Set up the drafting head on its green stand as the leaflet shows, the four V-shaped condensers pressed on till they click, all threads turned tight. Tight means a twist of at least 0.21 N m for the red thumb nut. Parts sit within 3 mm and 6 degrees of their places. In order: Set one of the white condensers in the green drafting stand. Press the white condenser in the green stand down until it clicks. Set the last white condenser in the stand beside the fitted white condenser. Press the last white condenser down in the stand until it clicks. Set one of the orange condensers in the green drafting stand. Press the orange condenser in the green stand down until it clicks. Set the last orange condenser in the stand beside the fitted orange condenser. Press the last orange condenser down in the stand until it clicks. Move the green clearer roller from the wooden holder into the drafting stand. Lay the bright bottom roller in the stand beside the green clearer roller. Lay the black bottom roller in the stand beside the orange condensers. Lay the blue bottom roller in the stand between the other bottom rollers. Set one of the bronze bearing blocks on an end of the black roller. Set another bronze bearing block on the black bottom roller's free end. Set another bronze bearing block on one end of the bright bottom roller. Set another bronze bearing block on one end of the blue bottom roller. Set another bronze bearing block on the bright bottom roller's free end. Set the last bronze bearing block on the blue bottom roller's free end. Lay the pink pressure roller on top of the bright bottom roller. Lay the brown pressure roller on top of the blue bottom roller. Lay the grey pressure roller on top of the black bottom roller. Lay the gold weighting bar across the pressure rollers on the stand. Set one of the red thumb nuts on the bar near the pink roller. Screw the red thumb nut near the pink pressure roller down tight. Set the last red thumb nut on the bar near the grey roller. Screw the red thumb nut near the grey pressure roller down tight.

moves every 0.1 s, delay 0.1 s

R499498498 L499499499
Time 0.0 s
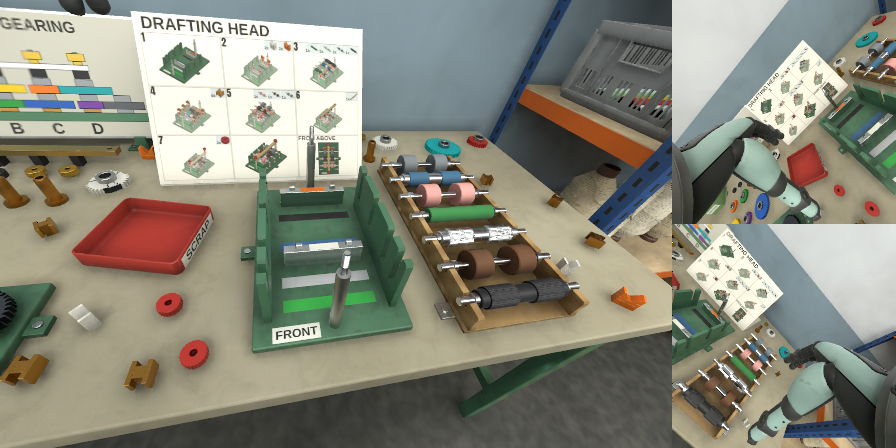C543 R579494303500600500480500598081t513490603i518589604m503590605e613496231 L464505292500600500520500402081t513510603i518411604m503410605e406489240 E487520

R500495497 L500495497e500496497
R500487495501500500500e499487495 L500487495501500500500e502484489
R500478494e498475490 L500477494e503473484
R500472493501500500500e496467489 L500472494501500500500e504469485
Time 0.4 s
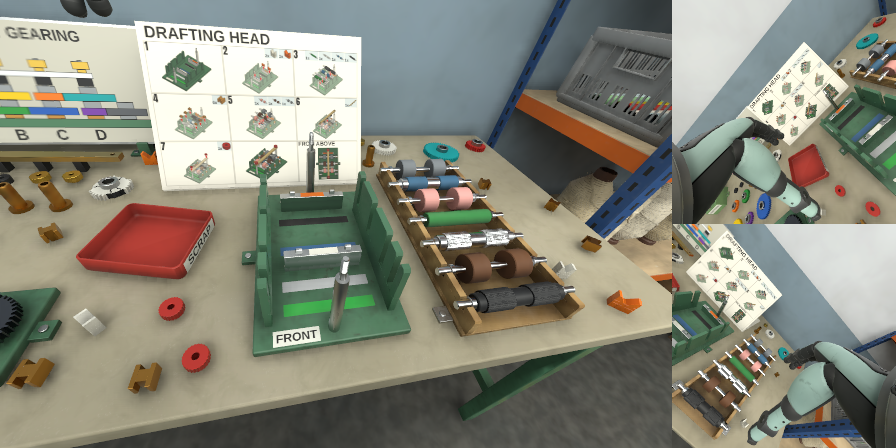C542 R578494305500600500480499598081t513490603i518589604m503590605e611495230 L464505294500600500521501402081t513510603i518411604m503410605e406488238 E487520

R500471496e494465491 L500470496e505470488
R499477500e496469495 L499476500e504474492
R499480502e499472496 L498481502e503477494
R499481502e500473496 L499482502e502477494
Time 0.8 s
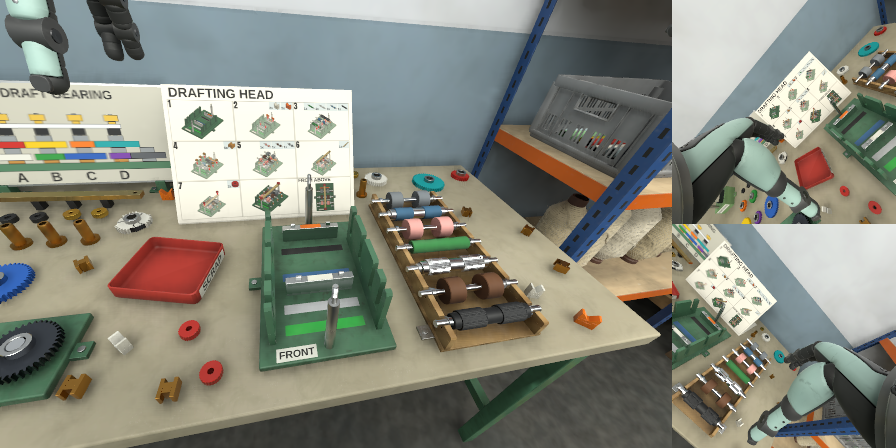C538 R576498314500600500479500598081t513490603i518589604m503590605e608496236 L462509302500600501521501402081t513510603i518411604m503410605e407490241 E487520

R499480500e499473496 L499481500e503477494
R499481500e499474498 L499481500e503478495
R499486501500500500500e501476499 L499487501500500500500e502481497
R498494503e502484500 L498496502499500500500e500488500
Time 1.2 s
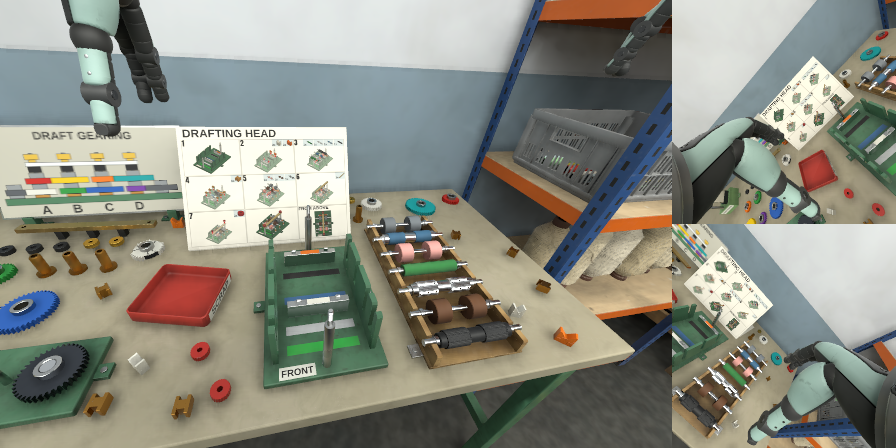C534 R574503322500600500479500598081t513490603i518589604m503590605e606497242 L460514310500600501521501402081t513510603i518411604m503410605e406492245 E487520

R498500502 L498500502e499497502
Le500501502
R499498500500500500500
R500496498
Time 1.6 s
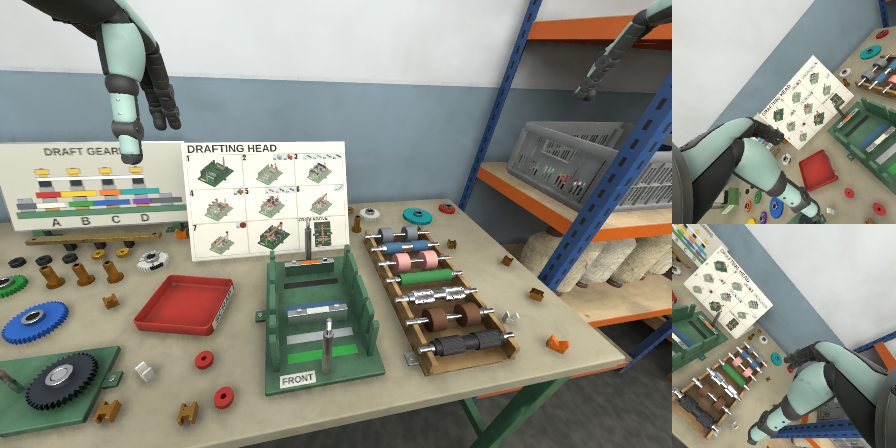C534 R574506324500600500479500598081t513490603i518589604m503590605e606498243 L459517312500600499522500402081t513510603i518411604m503410605e406493247 E487520

hold
L500498497 E507512
E522537
E539565
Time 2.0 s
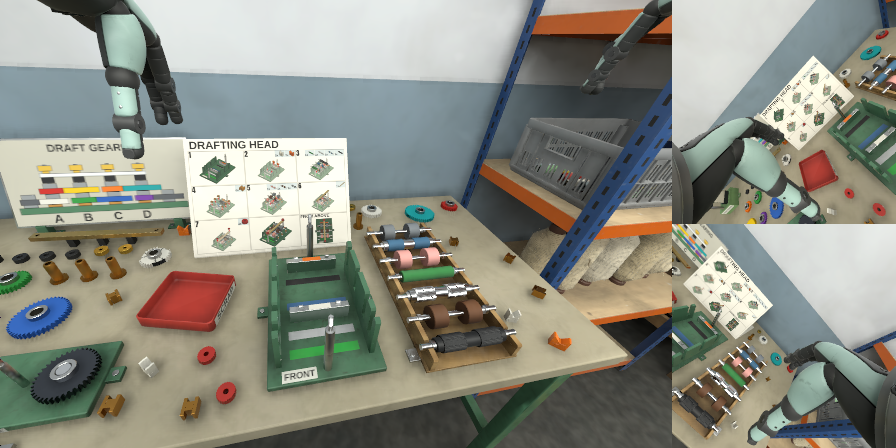C537 R577505322500600500481500598081t513490603i518589604m503590605e607497241 L462516314500600500519500402081t513510603i518411604m503410605e406492250 E489523

L499498499 E547579
R499498498 E542570
E527545
hold
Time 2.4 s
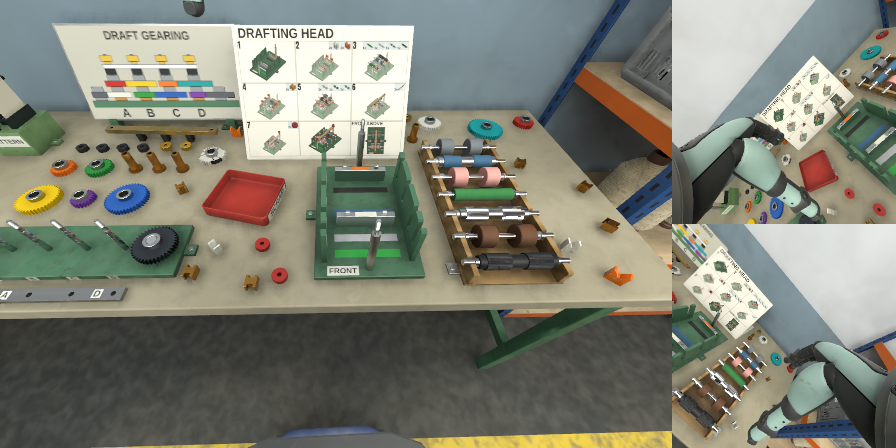C554 R592499311500600500499500600081t513490603i518589604m503590605e608491226 L477510322500600500502500400081t513510603i518411604m503410605e412487269 E499540

hold
hold
hold
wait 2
Rt500504501i500497501m500496500 L486498495500503500500t500497501i500503501m500504500
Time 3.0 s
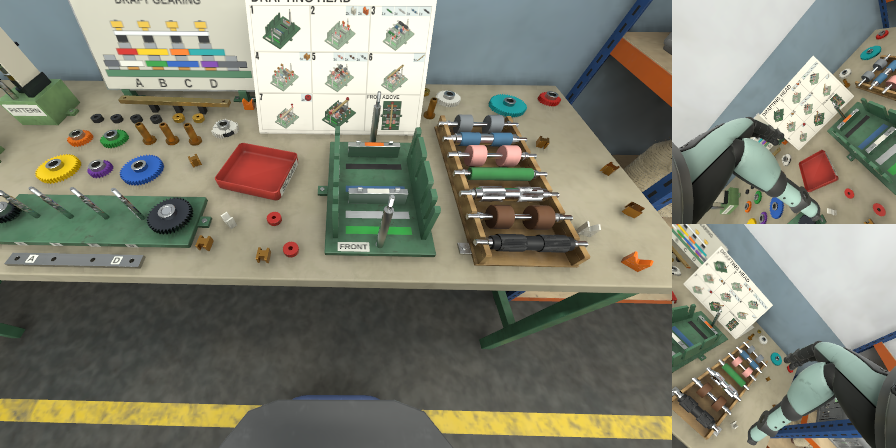C556 R593499310500600500500500600081t513490603i518589604m503590605e608491224 L479510323500600500500500400081t513510603i518411604m503410605e412486271 E500542

R501498499500501500500t500509501i500491501m500491500 L470498491500506500500t500491501i500509501m500510500
R510498504500505500500t500511501i500489501m500488500e503503509 L455499487500508499500t500488501i500511501m500512500
R523498511500510500500t500513500i500488500m500488500e507507516 L446499485500510499500t500488500i500512500m500512500
R538501517500515500500t500511500i500490500m500488500e509510522 L443499485500510500500t500489500i500511500m500512500
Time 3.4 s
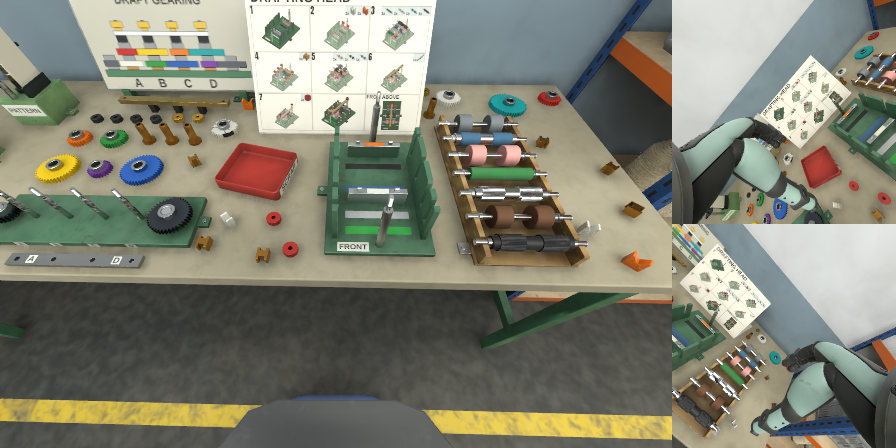C556 R597499312500600500506500600067t513499605i518579606m503580605e609492228 L464510319501600500490500400067t513500605i518421606m503421605e395493264 E500542

R546508520500518499500t500511500i500489500m500488500e510513523 L443500485500510501500t500489500i500511500m500512500
R540528517501515499500t500513500i500489500m500488500 L444505484499511501500t500497500i500503500m500504500
R527546511501510500500t500512500i500489500m500488500 L447514485499511500500t501485498i500508499m500504499
R516554505501506500500t500501500i500498500m500499500 L454527486500509500500t500499500i500502500m500502500
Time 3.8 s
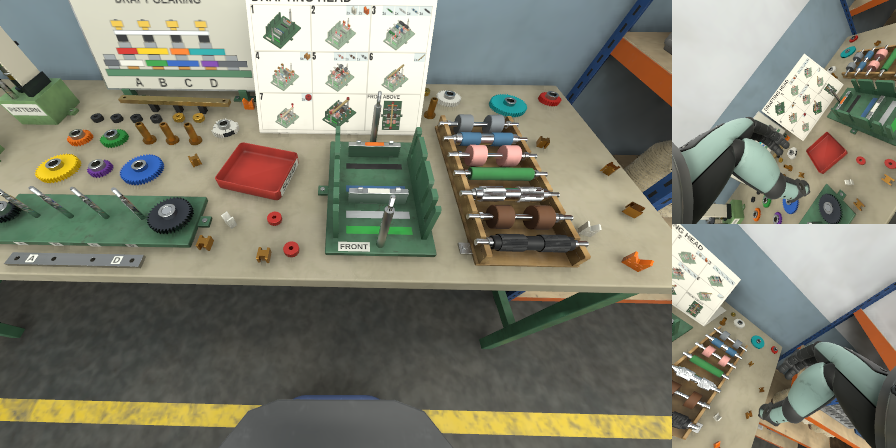C556 R614508320500600500528500596039t513514605i518565606m503565605e617501233 L440512313501600500474500403047t513491605i518431606m504432605e378506250 E500542

R510557502500504499500t501513497i500491498m500495498 L461539488500507501500t500496500i500504500m500504500
R506559501t500501500i500496500m500497500 L469547491499506501500t501485497i500511498m500507499
R504559502500502500500t500503500i500496500m500495500e527569514 L476551494499505500500t500499500i500502500m500502500
R504560502t501512497i500492498m500496499e518565511 L481553495499503500500t500490498i500506499m500504499
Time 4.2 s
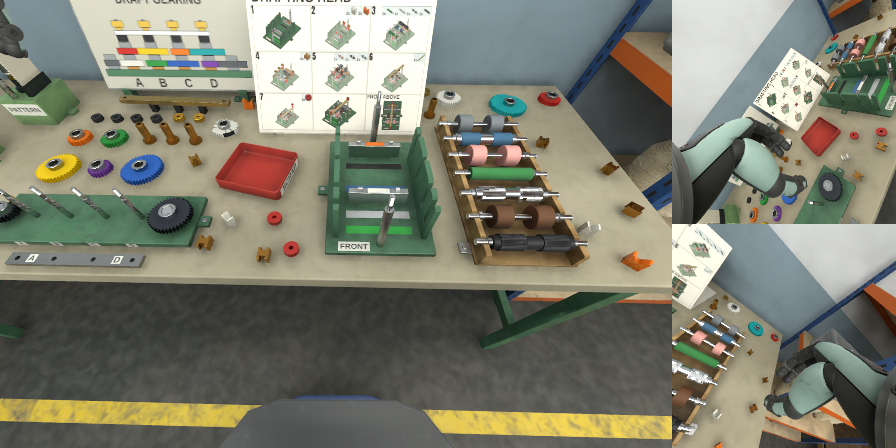C556 R618533322500600500533500595025t513521604i518558605m503559605e630527237 L424531309501600500464501407028t514479603i518440605m504437605e370518235 E500542

R505560500500502500500t503531487i499479492m500490496e511557504 L483554495500503500500t499507501i500495501m500499501
R504558499500502500500t500502500i500498500m500499500 L483554494500503500500
R504558499t499488504i500508503m500503502 L484551494500503500500
R504559501500501500500e499544496 L488540495m500499500e499509488
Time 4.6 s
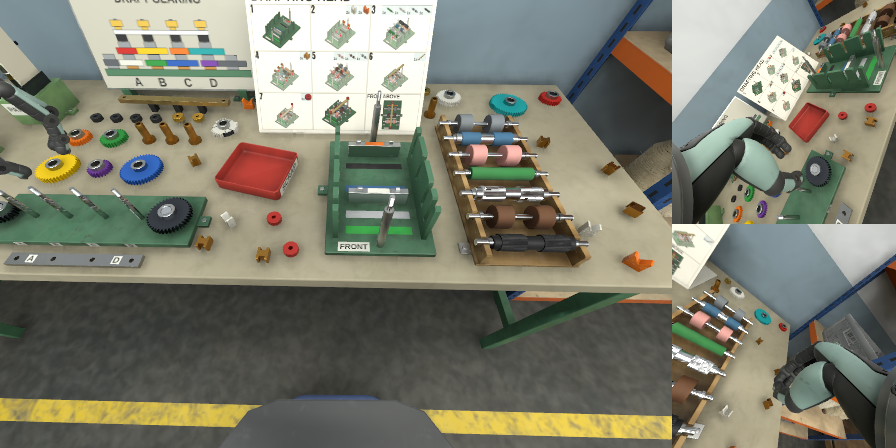C556 R620560323500600501536500593004t514534601i517549603m503554603e633550236 L416556307501600500459500409033t513483604i518437605m504437605e368524223 E500542

R504559502500502500500t499491502e496544497 L492528497500502500500
R504558502500502500500e494542495 L496514498
R504555501500502500500e492538495
R503544500e492530496
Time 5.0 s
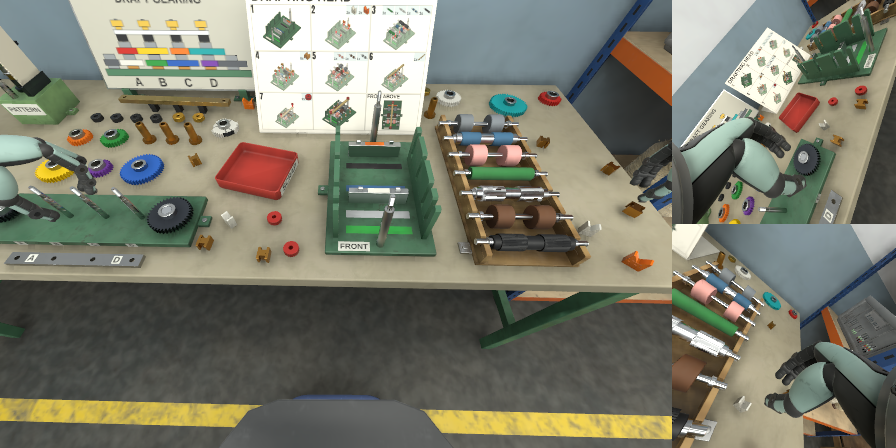C556 R622587324500600500538500593023t513522604i517557606m503558605e631569233 L414566306501600500457500410036t513485604i518436605m504437605e368526220 E500542

R502530499e493522497
R501515499e496511499 L499499499
hold
hold
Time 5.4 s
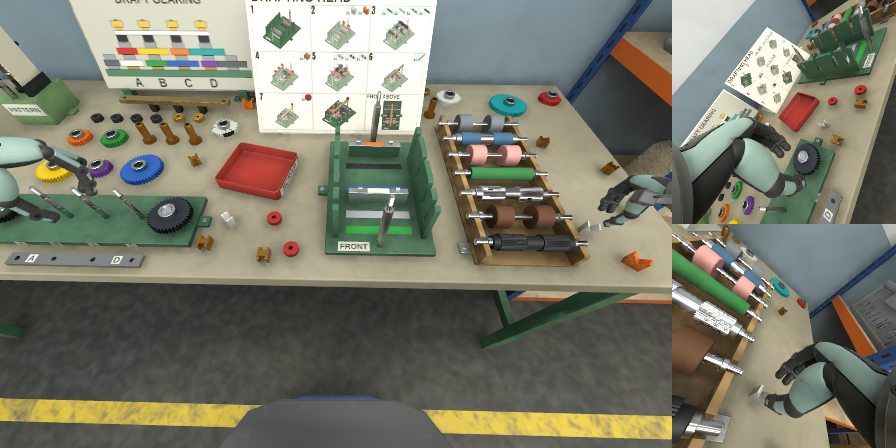C556 R623599324499600500539500592023t512521604i517557606m503558605e629575232 L413567306501600500457500410036t513485604i518436605m504436605e368526221 E500542

hold
hold
L500498499
R500497498 L500497499
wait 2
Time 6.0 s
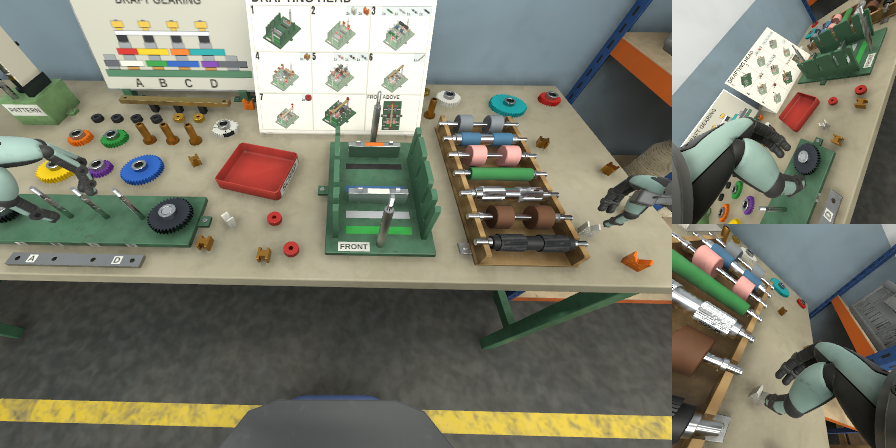C556 R623599324500600500539500592023t512521604i517557606m503558605e629575232 L413566306501600500457500410036t513485604i518436605m504436605e368526221 E500542

hold
R500511500500501499500
R501523500
R501527500
R501523499
